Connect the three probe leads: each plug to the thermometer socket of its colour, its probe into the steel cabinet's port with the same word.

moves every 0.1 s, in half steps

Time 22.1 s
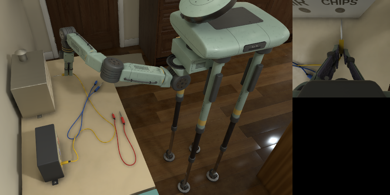C544 R394736547485599494467500594013e466684486

R498500499
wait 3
R499500498
R495500495
R491500493
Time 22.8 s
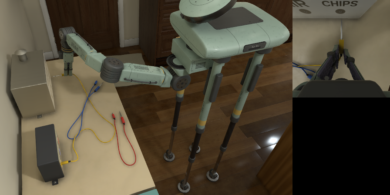C544 R393736546485599494467500594013e466684486

R491500493
R491500493
R491500495
R491500495
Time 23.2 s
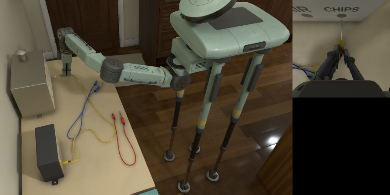C544 R391736545485599494467500594013e466685486

R488500497
R488500497
R490500497
R491500495
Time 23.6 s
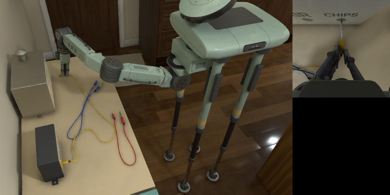C544 R389736544485599494467500594013e465686487

R489500495
R490500497
hold
hold
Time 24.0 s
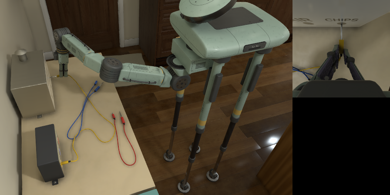C544 R387736543485599494467500594013e465686488

R500500500
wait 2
R490500497
R483500493
R477500492499500502500e497500512
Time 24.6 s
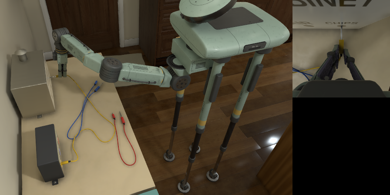C544 R386736543485599494467500594013e464687489

R476500491499500504500e499496510
R472498490498500506500
R468498489
R464500488498500508500
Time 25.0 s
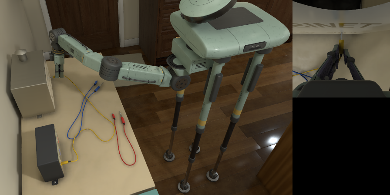C544 R381736541484599494467500594013e464687493

R464500488497500510500
R466500488
R472498490
R472498488
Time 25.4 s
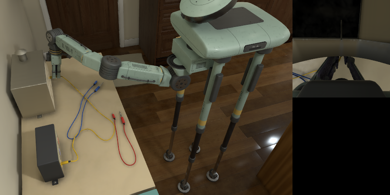C544 R378736540484598493466501594013e463688496

R472498488499500510500
hold
hold
hold
R489500495498500506500
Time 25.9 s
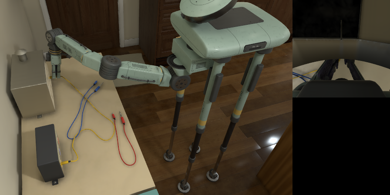C544 R378736540484598493466501594013e462688496

R502500501499500502500
R506500502
R504500501500500500500
R504498501
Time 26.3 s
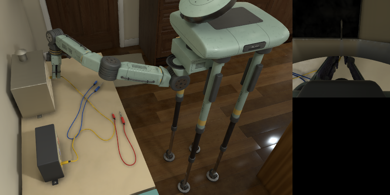C544 R378736540483598493466501594013e462688494

hold
hold
R504498501501500498515
R501498502
hold
